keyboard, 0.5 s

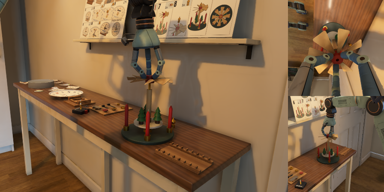R 19 89 727, 11 99 6, 90 -13 43, 26, tips 0 -17 146, 20 11 146, -21 12 146. Base. Camera 305, 1 22 98, 100 -4 0

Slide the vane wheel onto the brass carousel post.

> f11 x15
